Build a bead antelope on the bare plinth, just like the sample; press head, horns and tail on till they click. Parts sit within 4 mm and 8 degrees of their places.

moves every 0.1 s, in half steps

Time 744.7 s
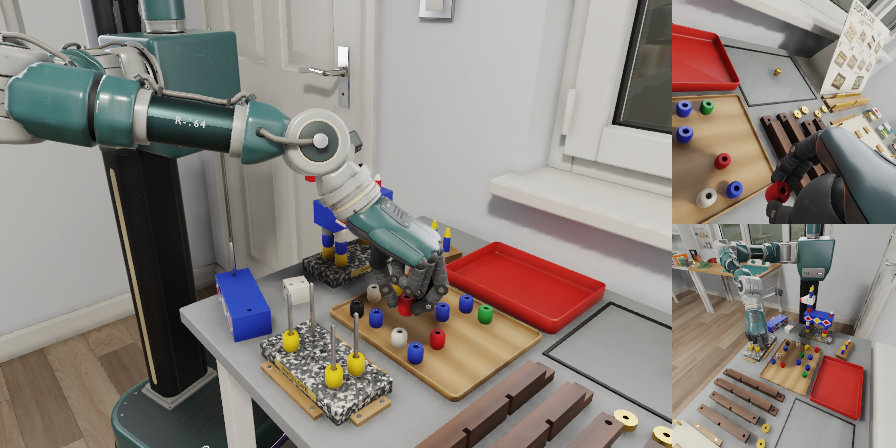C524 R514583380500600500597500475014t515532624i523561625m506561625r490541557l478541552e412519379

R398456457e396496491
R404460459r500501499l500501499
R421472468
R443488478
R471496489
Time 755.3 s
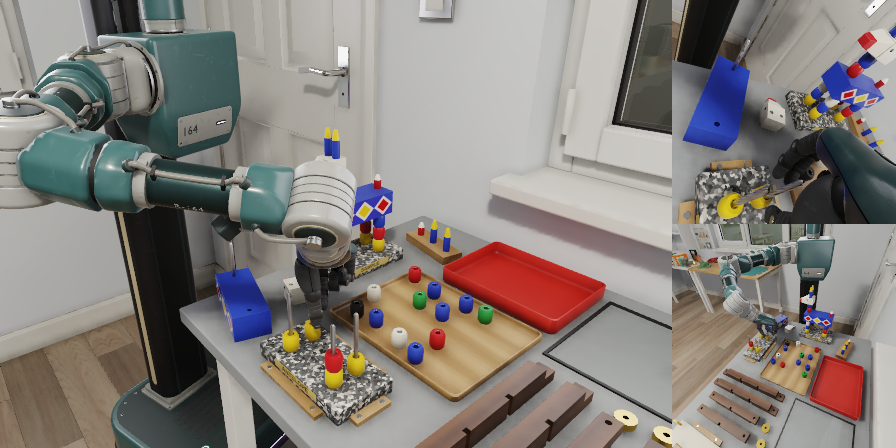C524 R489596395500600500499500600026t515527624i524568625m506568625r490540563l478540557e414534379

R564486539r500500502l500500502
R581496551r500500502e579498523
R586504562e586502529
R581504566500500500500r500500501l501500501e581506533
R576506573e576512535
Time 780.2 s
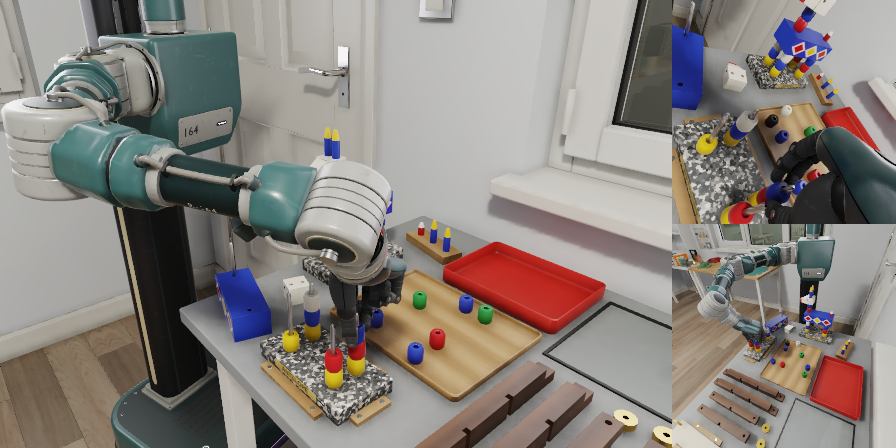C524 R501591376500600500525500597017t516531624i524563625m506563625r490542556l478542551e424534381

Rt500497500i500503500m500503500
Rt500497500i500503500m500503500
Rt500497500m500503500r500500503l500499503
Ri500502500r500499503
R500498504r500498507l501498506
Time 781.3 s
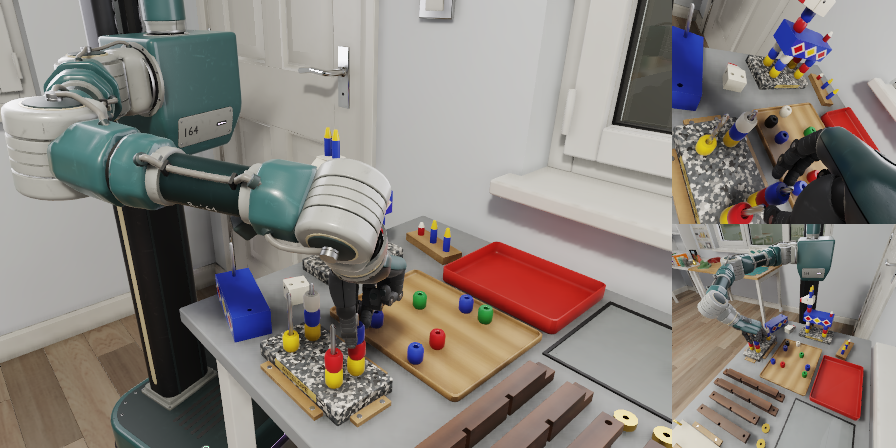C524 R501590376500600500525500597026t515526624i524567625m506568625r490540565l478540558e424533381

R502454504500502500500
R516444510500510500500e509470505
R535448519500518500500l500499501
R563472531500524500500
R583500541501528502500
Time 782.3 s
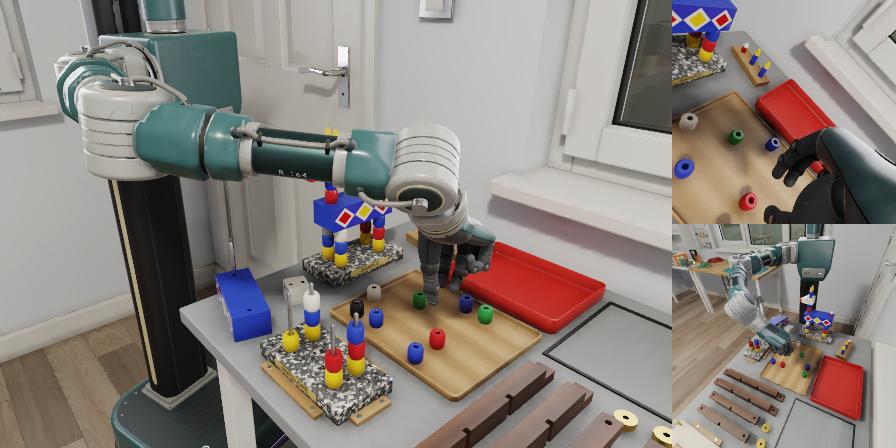C524 R532589395499600500561500579026t515526624i524567625m506568625r490540566l478539560e440531388

R562538586501530497500
R554538589500532500500
R547538588500530500500
R535534572499524498500e525502517
R523532549499518498500e519504513
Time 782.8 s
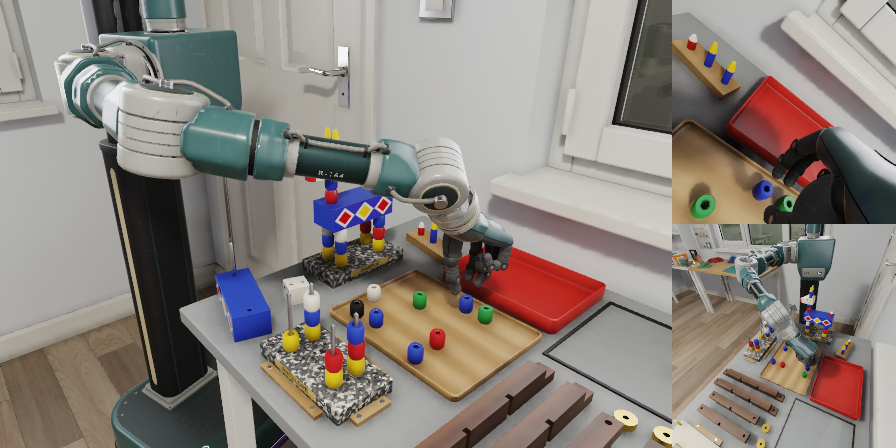C524 R544598414499600500578500562026t515526624i524567625m506568625r490540566l478539560e447533393

R511518524e508504507
Re506506504
hold
hold
R499512503500502500500
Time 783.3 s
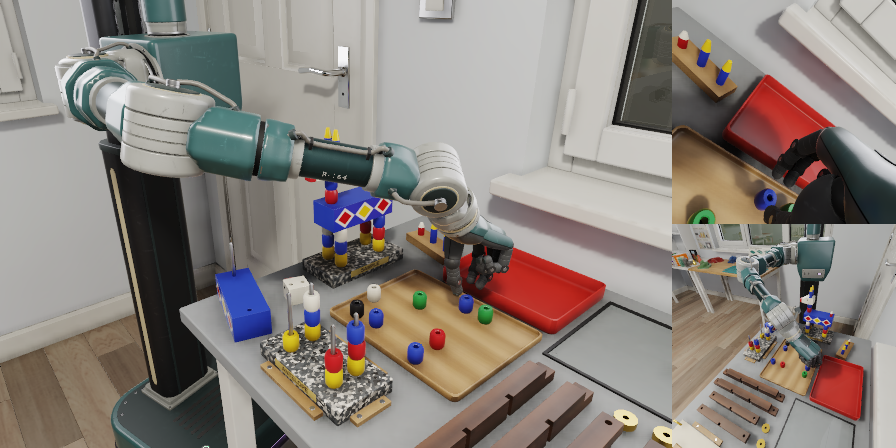C524 R545600416500600500580500560026t515526624i524567625m506568625r490540566l478539560e449533394

R499526503t500502500i499498500m500497500
R499536503t500504500i499496500m500495500
R501530502499500498500i500496500m500495500
R499518503t500503500i500496500m500495500
Rt500503500i500496500
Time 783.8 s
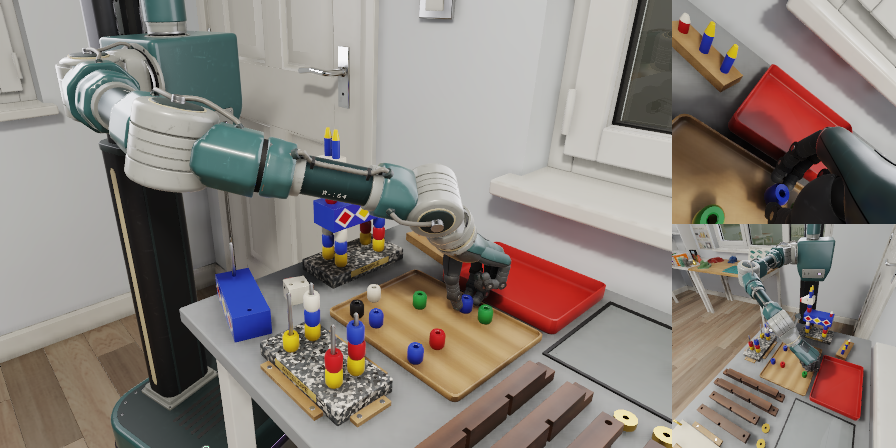C524 R545607416500600500580500560018t516530624i524562625m506562626r490540566l478539560e449537394

Rt500499500i500501500m500499500
Rt500505499i500499500m500498499r500500499l501500499
Rt500510497i499497499m500495498r500500497l501500497
Rt501513496i499495498m499494497
R498496501m499493497r500500497l501500497
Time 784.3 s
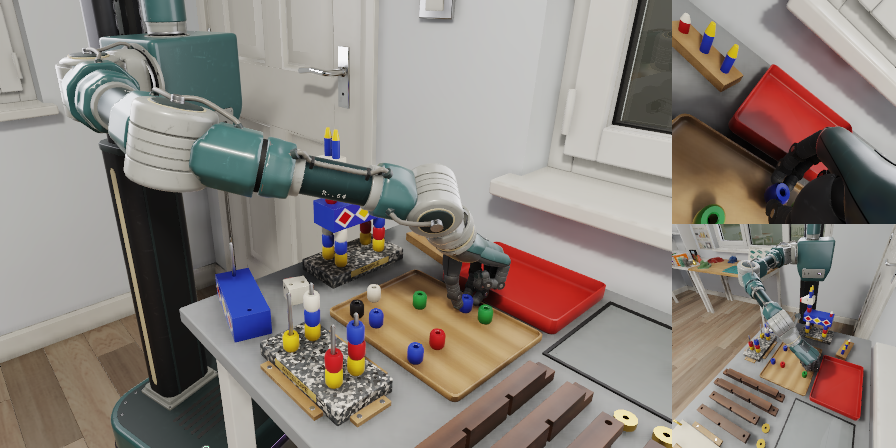C524 R545607416500600500580500560014t516532624i523561625m506562625r490540563l479539557e449537394

R497480499500504500500t500507498i500497499r500500497l501501497
R491464495500510500500m500494498
R476454482500520500500r500500497l500500498e469454477
R458456466500532500500r500501497l500500498e450442468
R447460456500538500500e440440466
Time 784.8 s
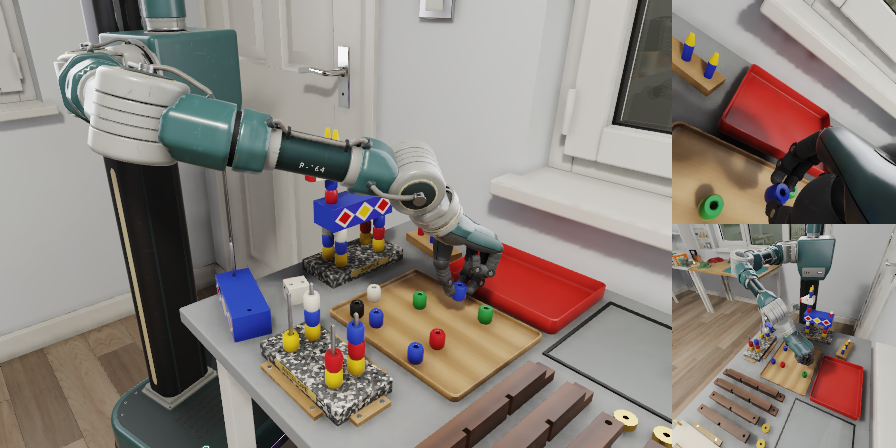C524 R539598411501600500589499545014t516532624i524560624m506561625r490541559l479540553e443528390

R441468454501540502500t499509498r500501498l500501498e438444471
R442466452500540500500t499511497i499496499m500493497r500501498e439440478
R442468452500540500500t500512497m500492497e440440484
R441468453501538502500r500501499l500501499e441448487
R443468453501538502500r500501499e438470485
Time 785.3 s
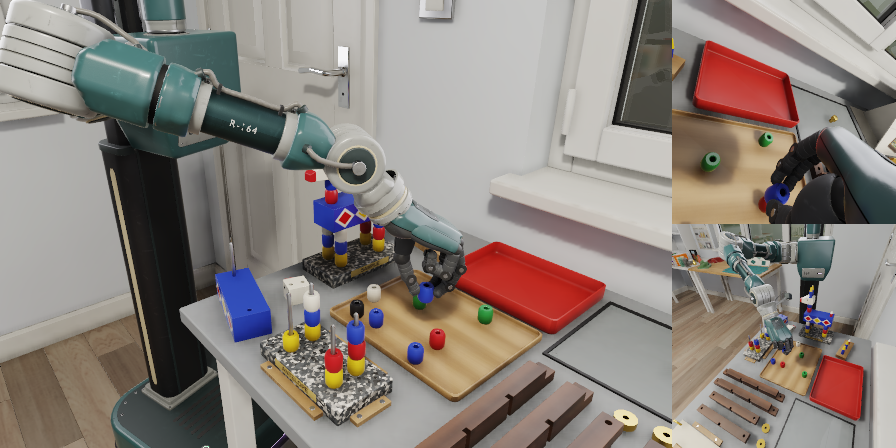C524 R524590398500600500599499512014t516532624i523560625m506561625r490542557l478541551e426512384

R442468452501540502500e432492481
R442468452500540500500e431494484
R442468452500540500500e432494487
R443468453499540503500e435504488
R442470452499540503500
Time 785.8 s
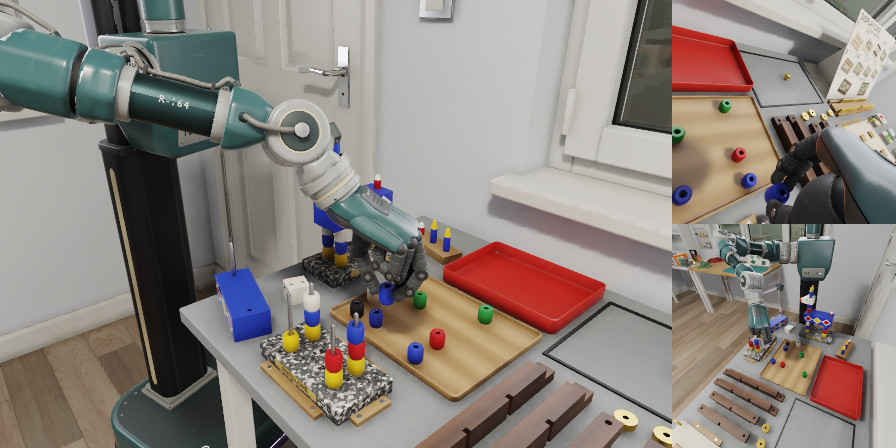C524 R510582385500600500597500476014t516532624i523560625m506561626r490542556l478541551e409510381

R442468452501540502500
R442468452500540500500
R443472453501538502500t499509497i500497499r499501500
R450482459499534503500t499511497i500496499
R461492467499528503500m500491496
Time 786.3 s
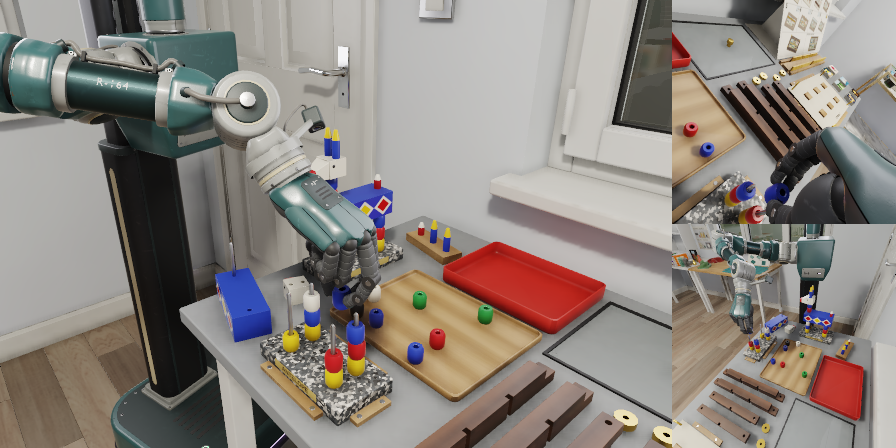C524 R497576374500600500586500448014t515532624i524560625m506561626r490543556l478541551e395511380

R476498482498516501500t500512496i499496499
R491498495500506500500t500508498i499499500m500494497
hold
hold
R501512502i500498499e504498500
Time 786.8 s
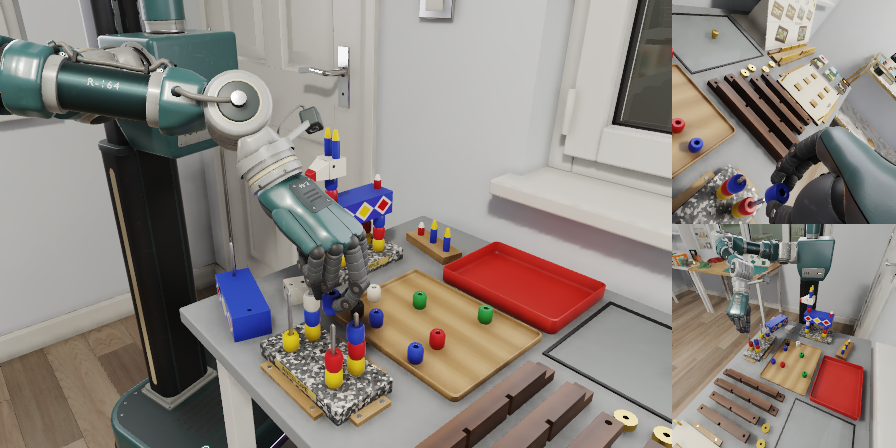C524 R494576371500600500582500442014t515532624i523560625m507562625r489543556l478541551e393511380

R501524502
R501528502
R499526503
R499530503
R500538504t500506498i500499500m499495498e501532493
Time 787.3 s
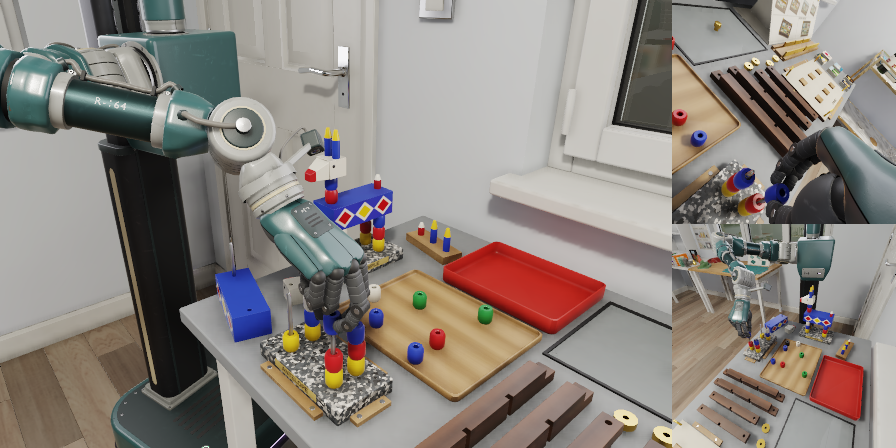C524 R494583371500600500582500442014t515532624i524560625m507561625r489543556l478541551e394513379

R501542502t500502500m500498500
R498538501t500499500i500501500m500501500
R499522503t500499500
R500508504t500498500i500502500m500502500
Rt500498500i500503500m500503500
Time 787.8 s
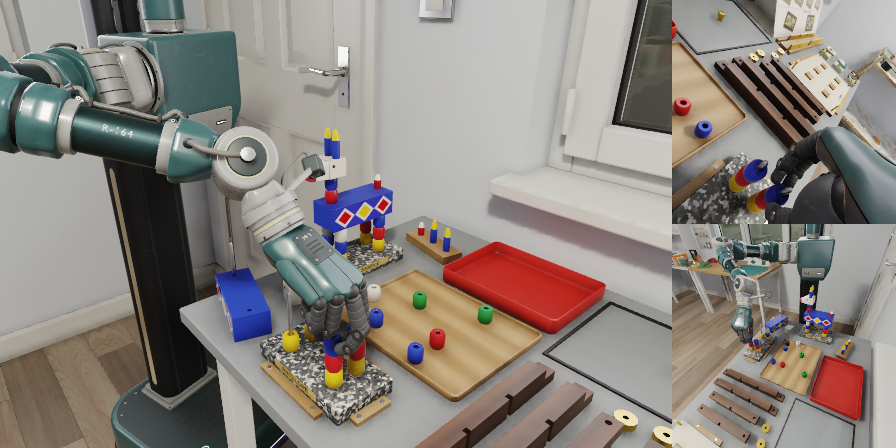C524 R494590371500600500582500442018t515529624i524561625m507563625r489543556l478541551e395518378

Rt500497500i500504500m500504500
Ri500504500m500504500r500499502l500499502
Rt500498500r500498506l501498505
R499494503i500502501r500499504l500499504
R499476503r501497504
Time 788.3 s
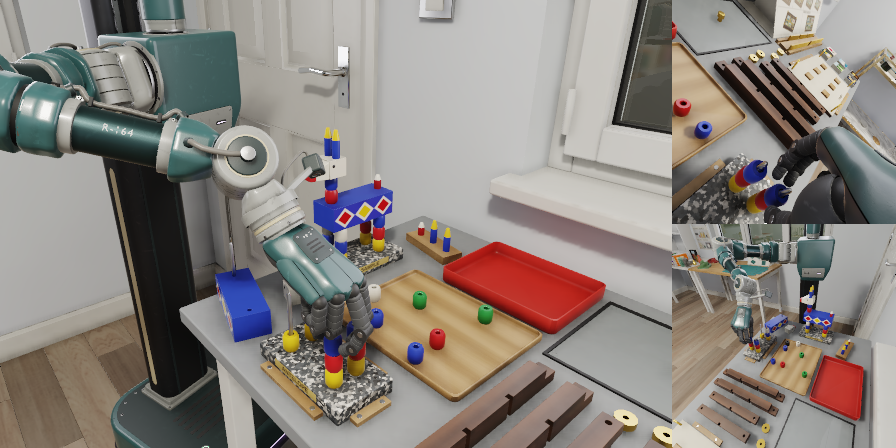C524 R494589371500600500582500442026t515526624i524567625m507568626r490541561l478540555e395518378

R502456504i500501500r501498504l500500502
R515444513
R532448522r500500502
R557474538r499501502l501499503e560476505
R575504549l500500502
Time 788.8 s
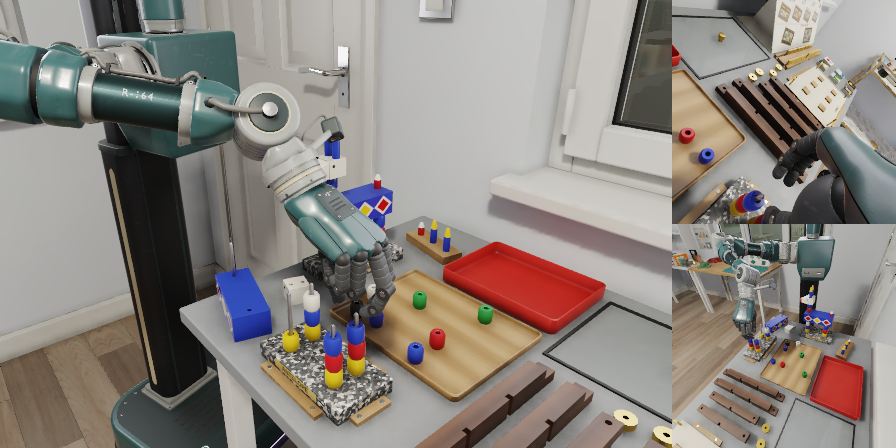C524 R503580376500600500582500442027t515526624i524567625m507568626r490540565l479539558e400513379

R584530554l500500502
R581546551l500500501
R568564543e585524513
R554576535l501500500e572532513
R532572522e551532510
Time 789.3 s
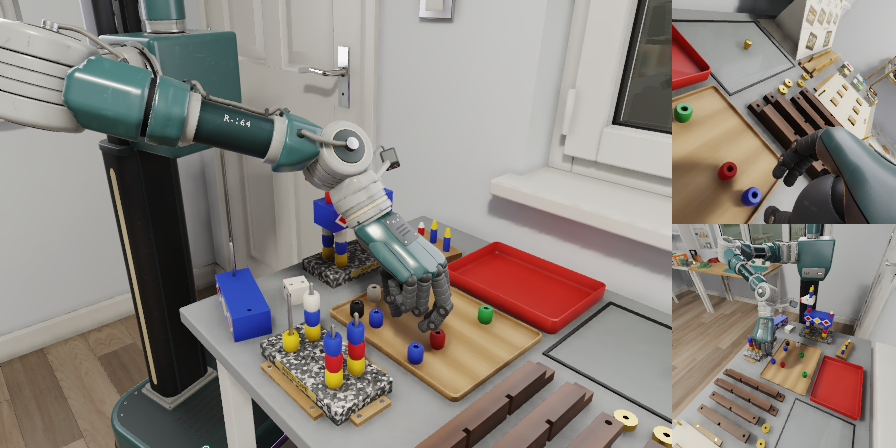C524 R520595386499600500582500442027t515526624i524568625m507568626r490540566l479539560e423516382

R516556510
R504528505
R499510503
hold
hold
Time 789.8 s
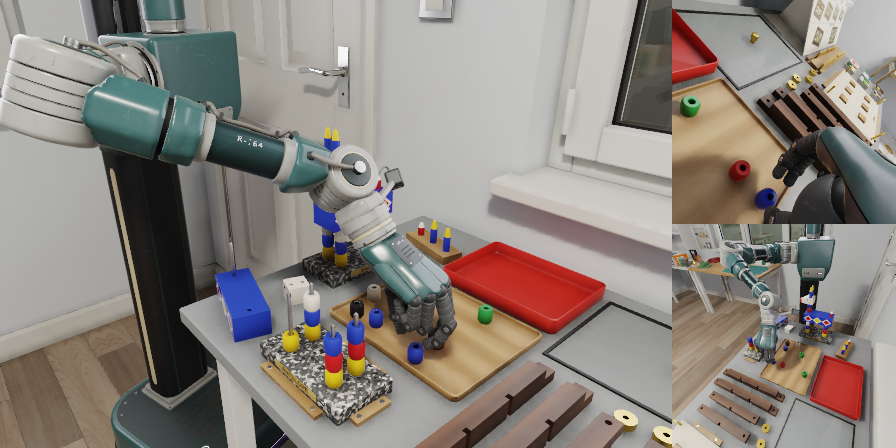C524 R521600387500600500582500442027t515526624i524568625m507568626r490540566l479539559e426520383

R499514503
R501528502t500503500i500498500m500497500
R499536503t500505500i500496500m500494500
R501530502
R499518503t500504500i500496500m500495499
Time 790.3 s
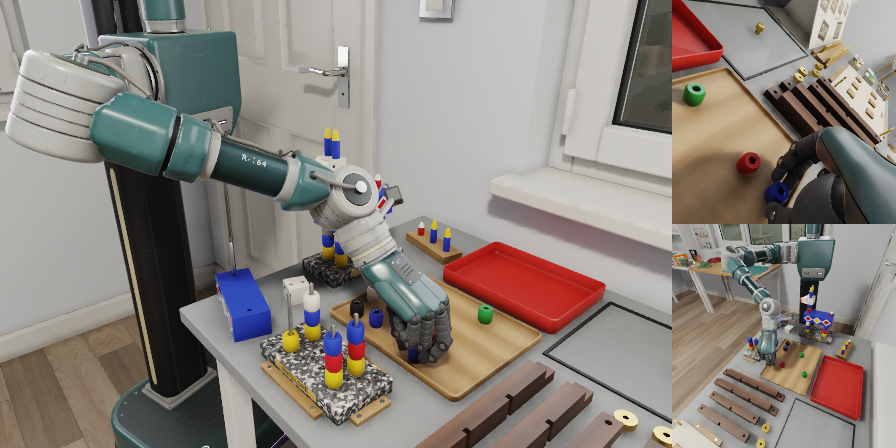C524 R522607387500600500582500442018t515530624i524564625m507563626r490540566l479539559e427524383

Rt500503500i500496500
Rt500502499i499500500
Rt501507498i499499499m499497499r500500498l500500498
Rt501512496i499496498m499495498r500500497
Rl501500497
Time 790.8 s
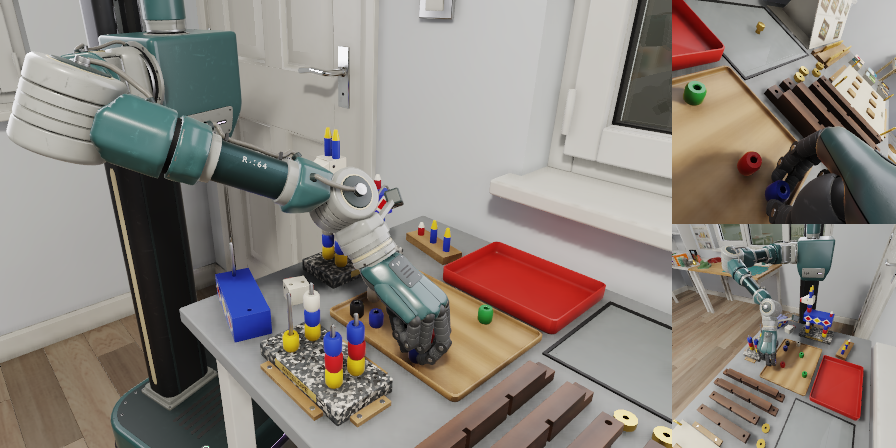C524 R522607387500600500582500442014t515533624i523563625m506561625r490540564l479539558e428524383

R499496503t501511497i499494499m500494498r500500497
R496478502r500500497l501501498
R490456502i499493498l500500498
R466434503t500511497r500500497l500500498e458462491
R441428505l500500498e434458486
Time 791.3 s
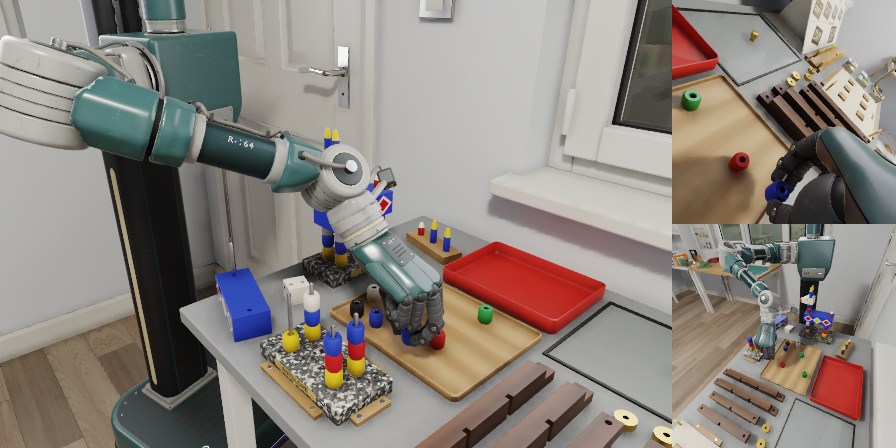C524 R517598387500600500582499442013t515533624i524563625m506560625r490540560l479540554e424520382

R418428505r500501497l500501498e414462485
R410438506e406474486
R406442506e398480490
R404444507r500501498l500501498e396490495
R404446507e393494501
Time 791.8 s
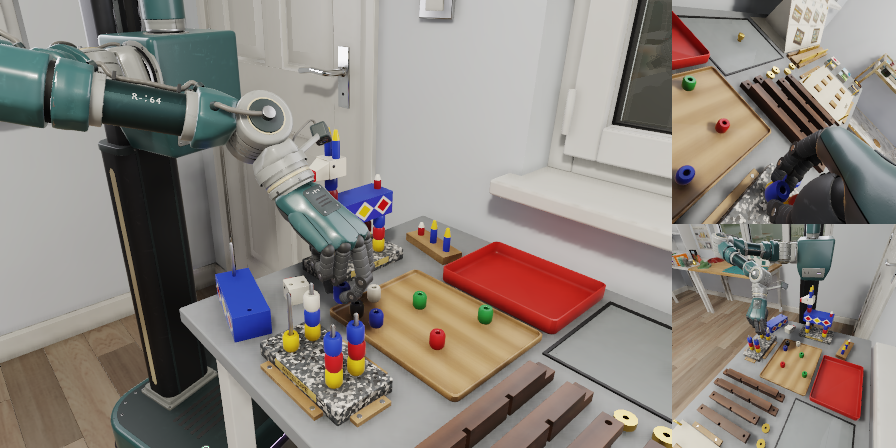C524 R494582388501600500581499442013t515533624i524563625m506560625r490541557l478541552e399513379

R408450505
R425464504r500502499
R447482505
R473496504
hold
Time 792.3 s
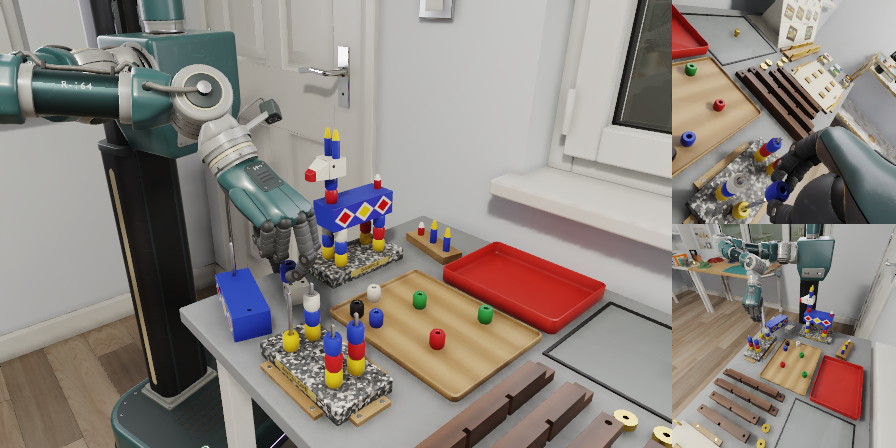C524 R480576389501600500582500442013t515533624i524563625m506560625r490543556l478542551e381515380

R499498503
R499498503
R499500503
R498512501
R498526501
R498532501
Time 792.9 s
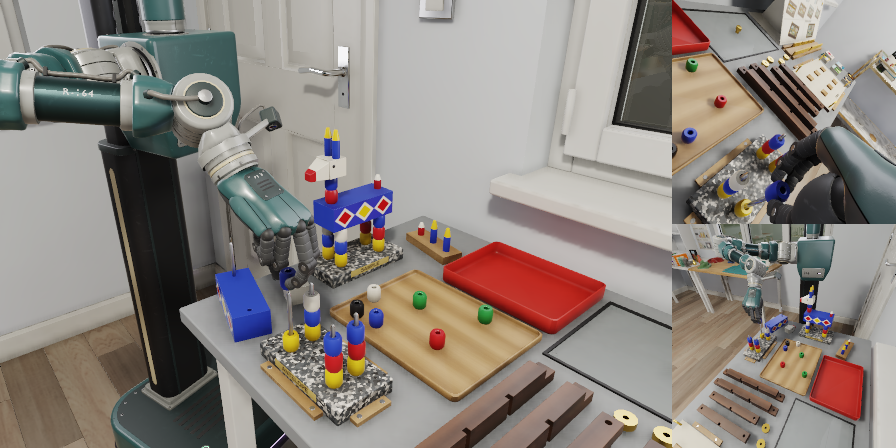C524 R480580389500600500582500442013t515533624i524563625m506560625r490543556l478542551e381516380

R498534501
R498548501
R499564503t500509498i499495499m500496499e511516495
R499568503t500503499i500498499m500499499
R500556504t500499500i500501500m500501500
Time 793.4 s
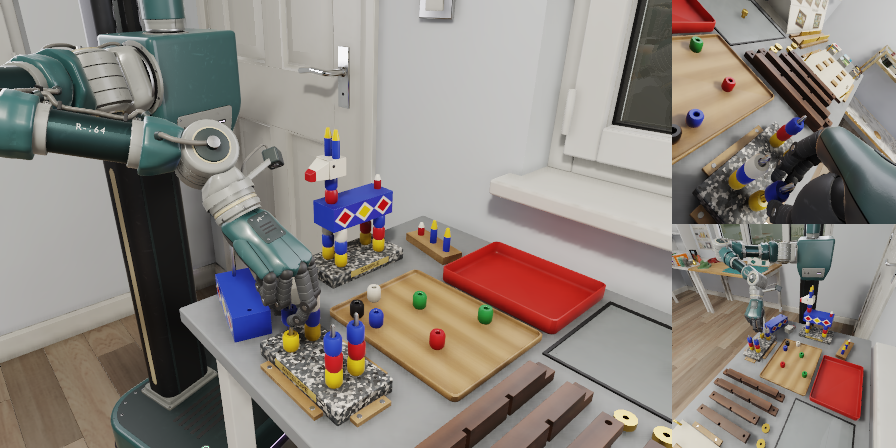C524 R480594388500600500582500442015t515532624i524563625m506561625r490543556l478542551e383520379

R500534504t500499500i500501500m500501500
Rt500498500i500502500m500502500
Rt500498500i500503500m500503500
Rt500496500i500504500m500504500
Rm500505500r500499502l500499501
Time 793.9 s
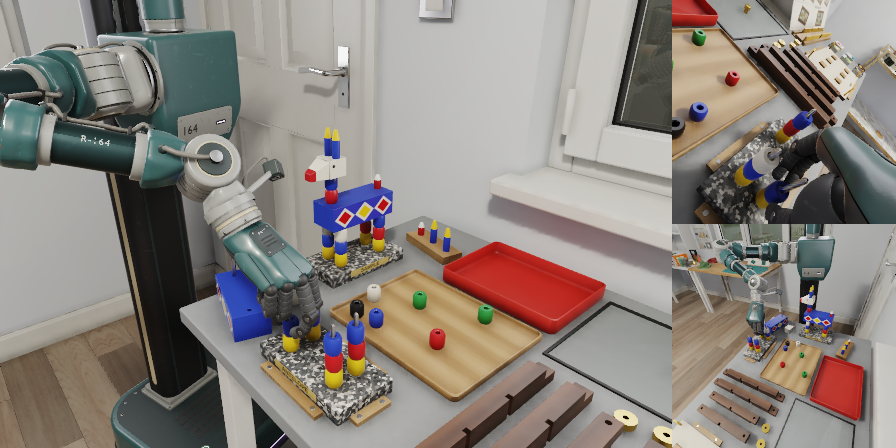C524 R480597389500600500582500442023t515528624i524567625m506565625r490543556l478542551e384522379

R499494503i500501500r500498506l501498506
R499476503500496500500t500498500r500499504l500499504
R501454502500492500500r500497504l500499503
R505436506500480500500r500498504l500500502
R509430514500468500500
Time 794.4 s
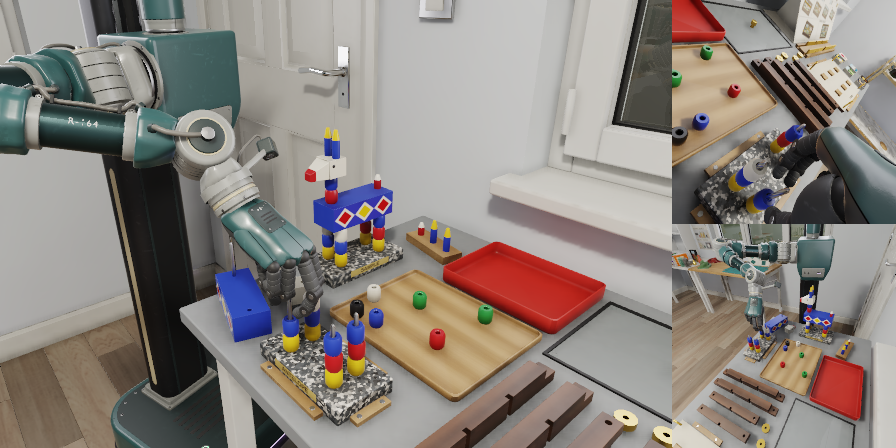C524 R480589389500600500585500448027t514526624i524568625m506568625r490539562l478539556e381520380

R519436527498462501500l501500502
R529446539499460498500r500501502
R539466550500460500500l500500502
R545480554500460500500l500500502
R547496558500460500500
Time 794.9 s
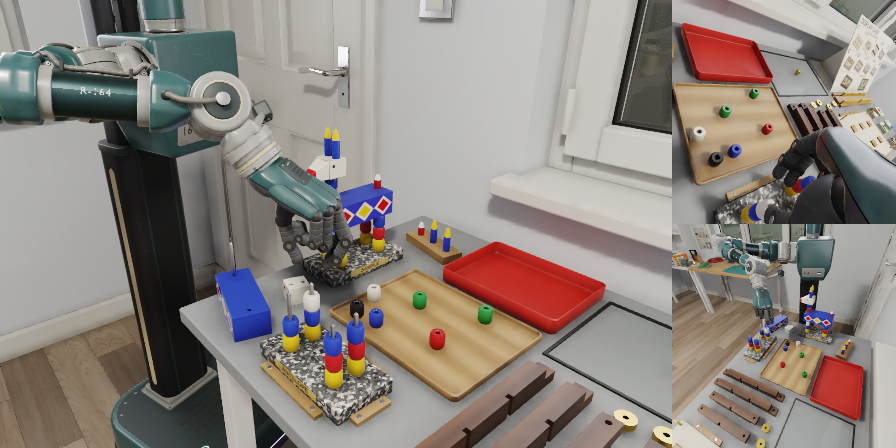C524 R489577400500600500599500484027t514526624i524568625m506568625r490540566l478539559e386515380

R547506560500460500500e554484497
R545514559500460500500e559488499
R545518559499460498500e559496499
R544524557499462498500e559506499
R543528555500462500500e564512501
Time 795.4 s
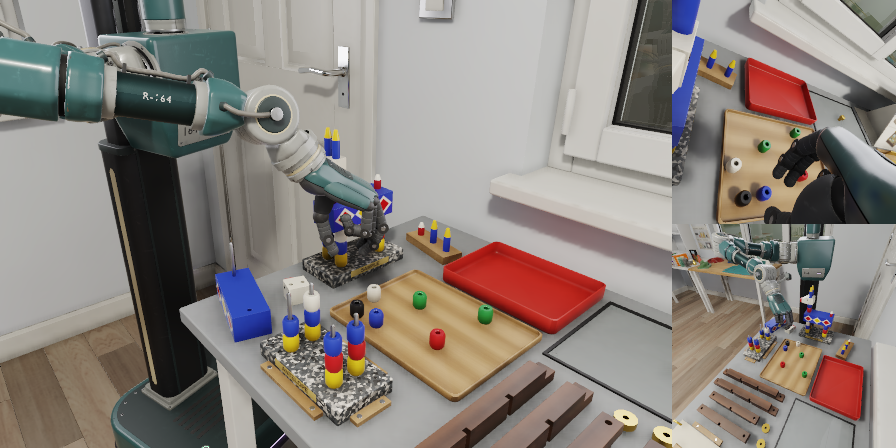C524 R501582414500600499598500518027t514526624i524568625m506568625r490540566l478539559e402513379

R540536552500460500500e563514504
R535542548502460499500
R530552541501460497500
R526556532499462498500
R516558521499466498500
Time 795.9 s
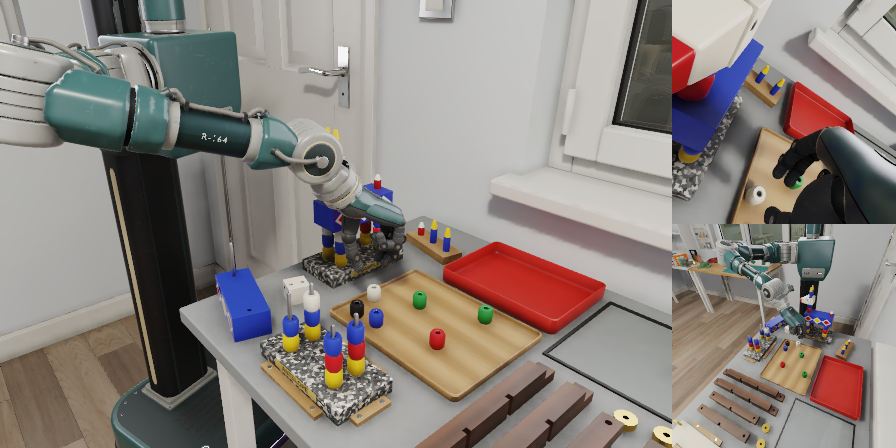C524 R509594423500600500586500551027t514526624i524568625m506568625r490540566l478539559e417520380

R509550514500470500500
R501532506500482500500
hold
R499500503
hold
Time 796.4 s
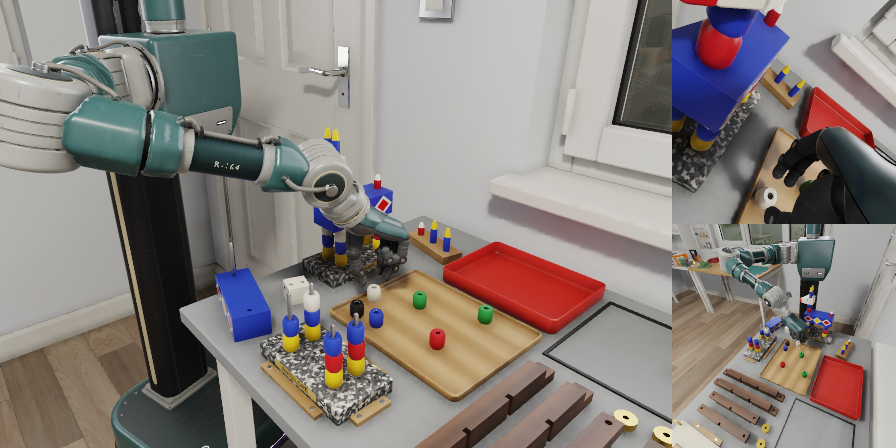C524 R510600424500600500580500560027t514526624i524568625m506568625r490540566l478539559e420526380

R499502503
R502512504
R502524504t501503500i500499500m500498500e507510501
R502532504t501505500i500496500m500495500e510510502
R499530503
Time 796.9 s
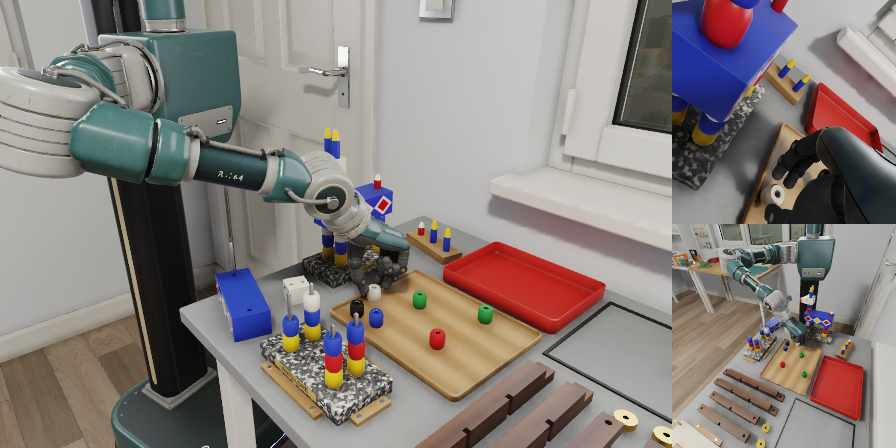C524 R510605425500600500580500560021t515529624i524565625m506565625r490540566l478539559e421527381

R499518503t500504500i500496500m500495500
Rt500504500i500496500
Rt500499500i500501500m501500500
Rt500504499i499499500m500499499r500500499l500500499
Rt501509497i499497499m500496498r500500497l500500497
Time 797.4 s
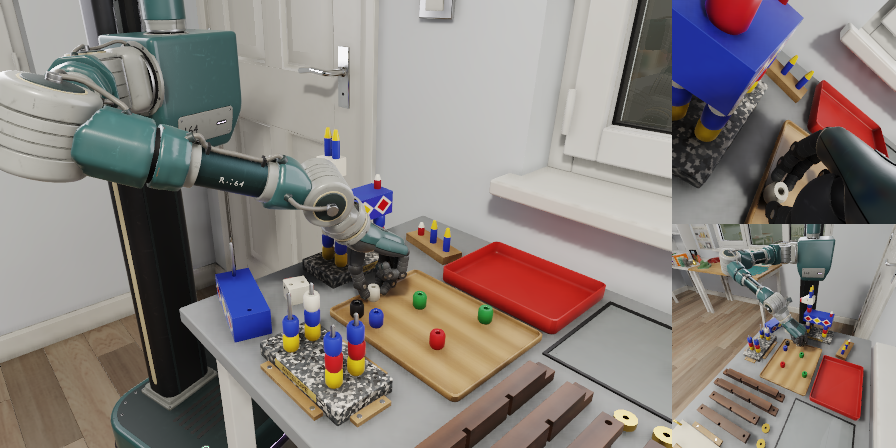C524 R510607425500600500580500560016t515531624i523564625m506562625r490540565l478539559e422528381

Rt501512497i499495499m499495498l501500497
R499496503t501510497i499494498r500500497
R498480501499506498500t500511497i499493498m500494498r500500497l501501498
R495462498499512498500i499492498l501500498
R485454487500522500500r500500497l500500498
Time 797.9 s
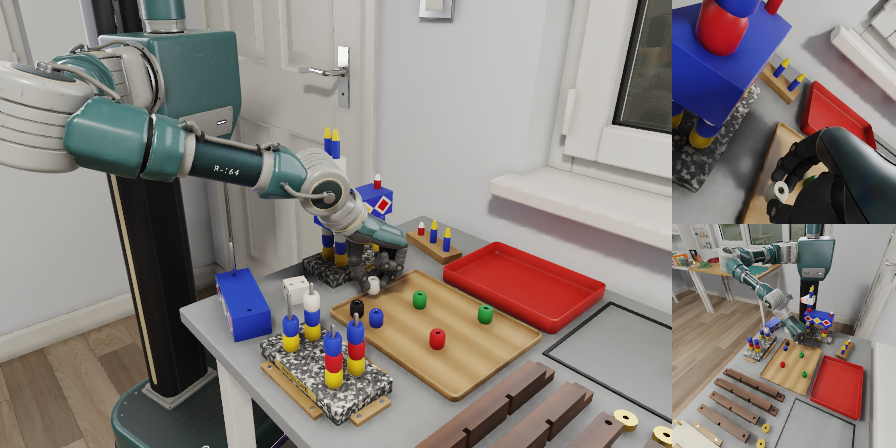C524 R509602424501600500583500555014t515533624i523563625m506560625r490540561l479540555e420526380

R475456474501532502500t501512496r500500497l500500498
R469460466500538500500l500500498
R468462464500540500500r500501498l500501498
R468464464500538500500e450474497
R467466462501538502500e448478497
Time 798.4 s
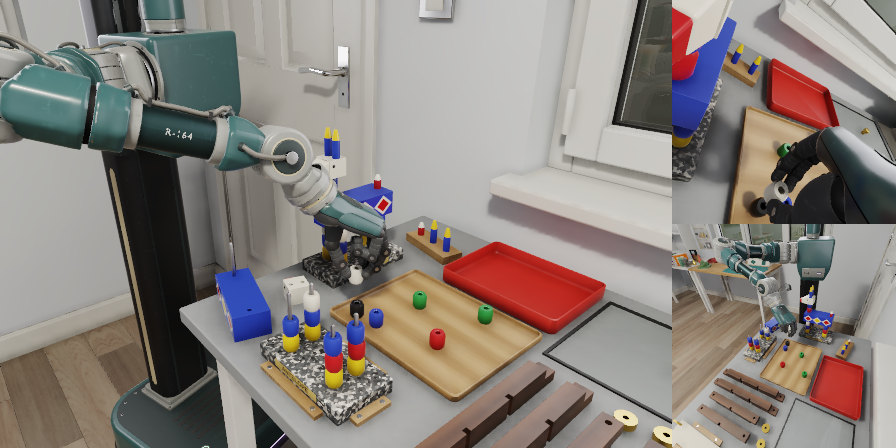C524 R502592415501600500597499525013t515533624i523563625m506560625r491541557l479541552e408518379

R465466463501540502500r499501499l500501499e446484498
R465466463500540500500
R465466463498540501500
R467466462498538501500r500501499
R467466462500538500500
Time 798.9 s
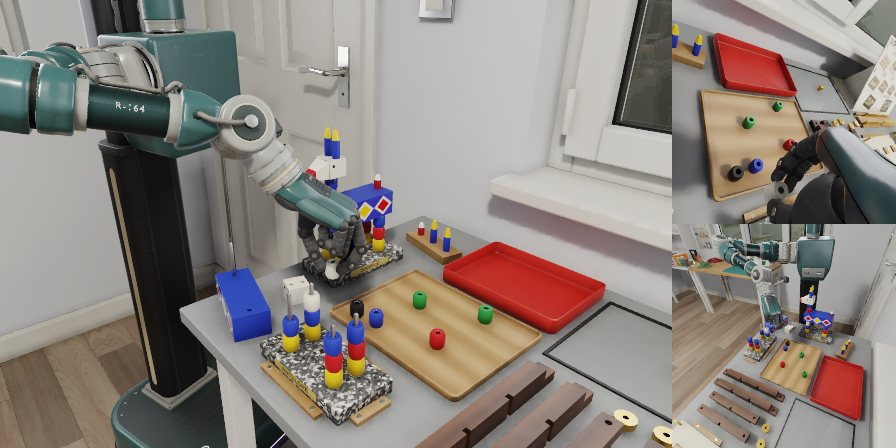C524 R493584404501600500600499490013t515533624i523563625m506560625r490542556l478542551e394515379

R467466462500538500500
R465466463501540502500
R465466463501540502500
R465470461498538501500e466494507
R466476460498538501500
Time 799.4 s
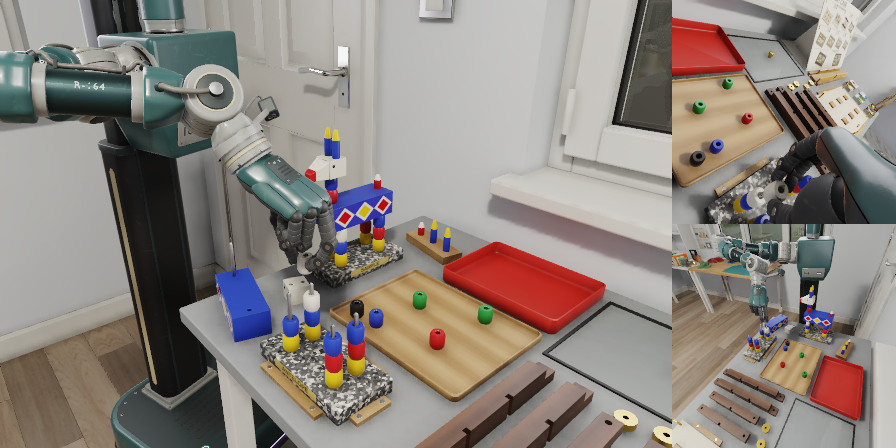C524 R484576394501600500590499457013t515533624i523563625m506560625r490542556l478542551e384515380

R470490468500534500500
R477504473500530500500
R487508486
R496502495499506503500
R499500503
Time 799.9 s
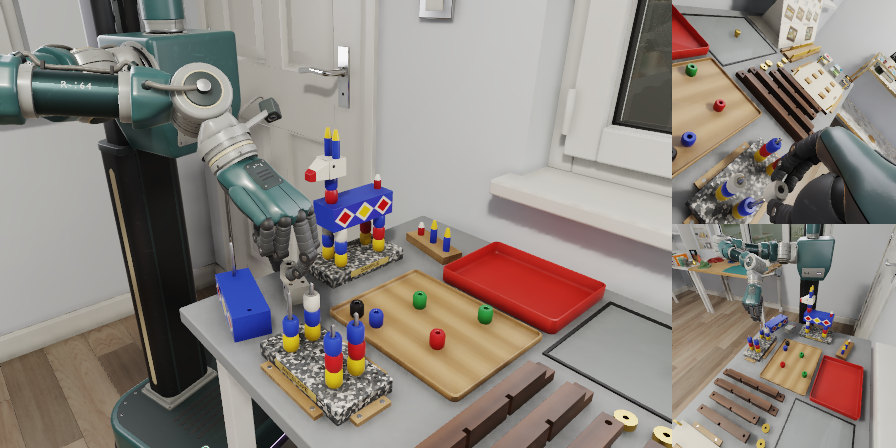C524 R480576389500600500582500442013t515533624i523563625m506560625r490542556l478542551e381516380

hold
hold
R496510502499500498500
R496522500500500496500
R496528500
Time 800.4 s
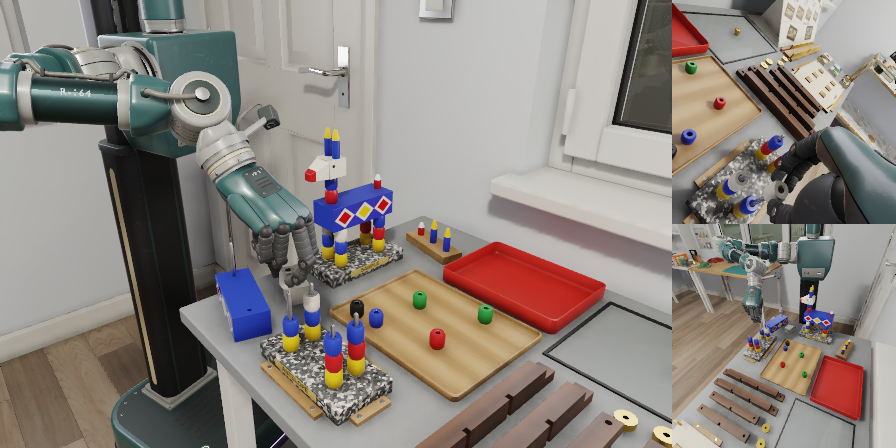C524 R480579389502600500582499442013t515533624i523563625m506560625r490542556l478542551e380517380

R498526501
R499530503500500500500
R499538503t501508498i499494498m500496499r500501500
R499542503t500503499i500498499m500499499r500501500
R501538502t500499500i500501500m500501500r500499500e505504497
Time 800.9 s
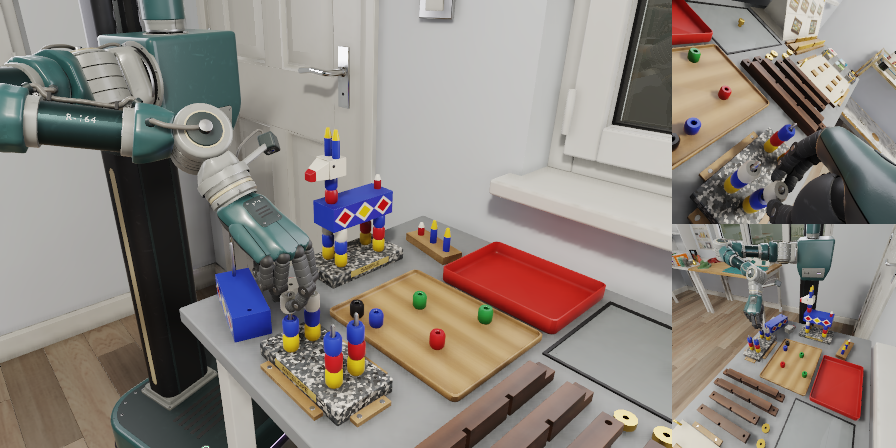C524 R479588389502600500582499442015t515532624i524563625m506561625r490543556l478542551e381520380

R501522502t500499500r500499500e506500499
Rt500499500i500502500m500502500
R499498503t500498500i500503500m500503500
Rt500496500i500504500m500504500
Ri500502500m500504500r500499502l500499501
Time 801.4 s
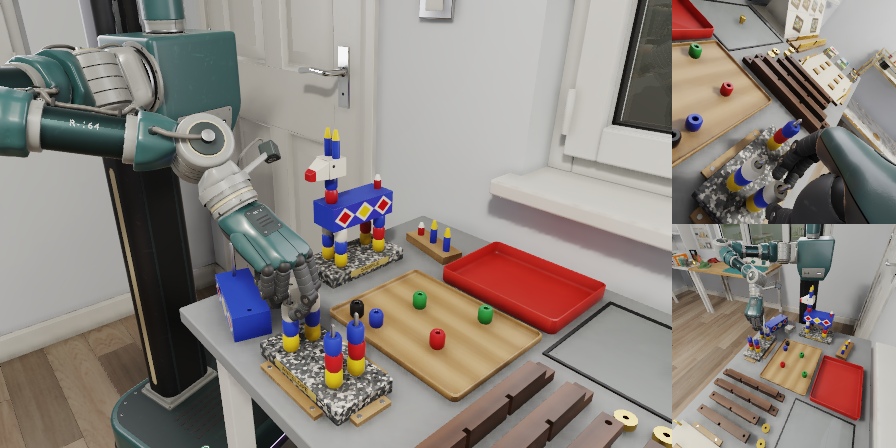C524 R480590389502600500582499442021t515529624i524567625m506565625r490542556l478542551e381520380

Rt500497500i500501500r500497503l500499503
R499488503r500499506l500499503
R499466503500496500500m500501500l501498506
R494450511500486500500t500494500i500505500m500506500r500500503l501499504
R484448523498472501500t500488500i500511500m500511500r500500502l501499504
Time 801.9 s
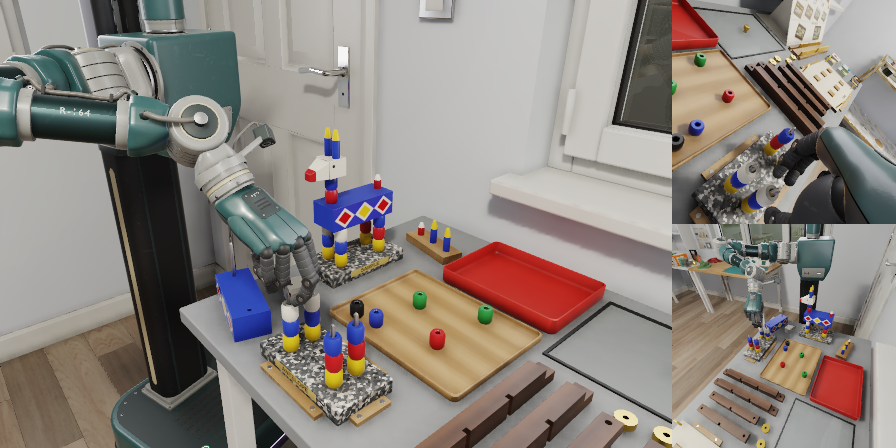C524 R479583390502600501585499447032t515524624i524570625m506571625r490540563l479539557e379519380

R473462537498464501500t500484500i500515500m500515500r500500502l500500502
R465484547498460501500t500484500i500516500m500516500r500500502
R461502553500458500500r500500502l500500501
R461510553500458500500i500505500m500505500
R463516553500460500500
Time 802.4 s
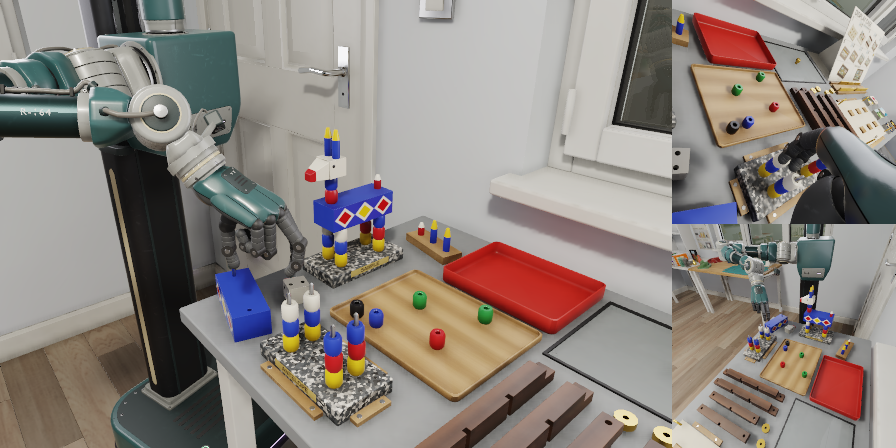C524 R470581401502600500598498481067t515506624i524588625m507588625r490540566l479539560e367523383

R463522553499460503500
R463526553499460503500
R464530550500460500500
R466534546500460500500
R469540543500460500500
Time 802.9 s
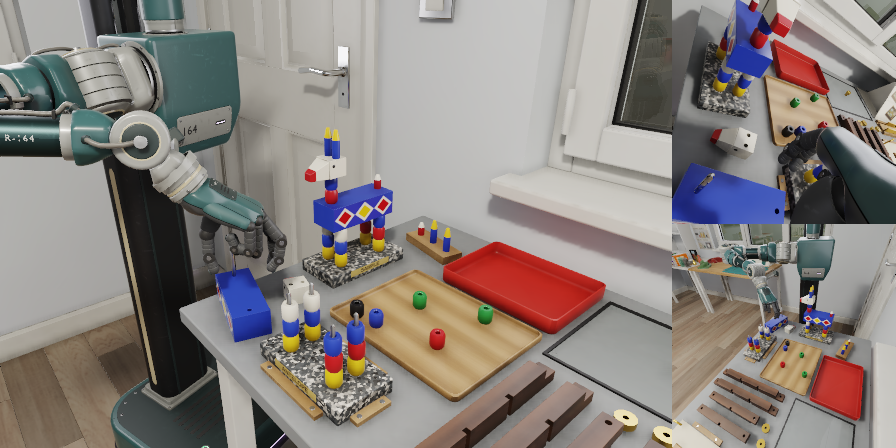C524 R461588412501600500599499512068t515505624i524588626m507588625r490540566l479539560e359529386

R477544535499462503500
R483548525501464502500
R491538513500474500500
R496520506
hold
